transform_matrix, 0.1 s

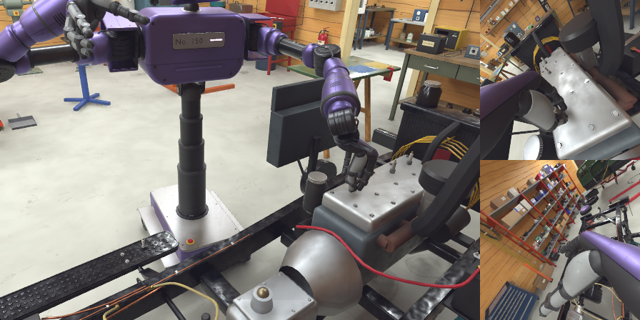R 624 -460 1492, 85 45 -27, 43 -89 -14, 168, tips 26 -19 216, 37 182 218, 7 183 219, -22 184 213, -49 181 180. L 920 360 904, 0 -1 -100, 20 -98 1, 9, tips 25 -64 217, 37 -97 218, 6 -101 220, -22 -95 213, -48 -99 191. Camera 1799 -674 1677, -77 43 -47, 46 88 5
right matrix: 0.306 0.426 0.851 0.624 -0.006 -0.894 0.449 -0.460 0.952 -0.142 -0.271 1.492; gripper: 0.168; thumb: 0.026 -0.019 0.216; index: 0.037 0.182 0.218; middle: 0.007 0.183 0.219; ring: -0.022 0.184 0.213; little: -0.049 0.181 0.180
left matrix: 0.981 0.195 -0.003 0.920 0.195 -0.981 -0.014 0.360 -0.006 0.013 -1.000 0.904; gripper: 0.009; thumb: 0.025 -0.064 0.217; index: 0.037 -0.097 0.218; middle: 0.006 -0.101 0.220; ring: -0.022 -0.095 0.213; little: -0.048 -0.099 0.191

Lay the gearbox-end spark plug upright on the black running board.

right matrix: 0.304 0.431 0.850 0.623 -0.005 -0.891 0.453 -0.460 0.953 -0.142 -0.268 1.492; thumb: 0.026 -0.018 0.216
left matrix: 0.931 0.365 -0.008 0.919 0.365 -0.931 -0.001 0.361 -0.008 -0.002 -1.000 0.907; gripper: 0.000; thumb: 0.029 -0.084 0.210; index: 0.036 -0.089 0.215; middle: 0.007 -0.092 0.216
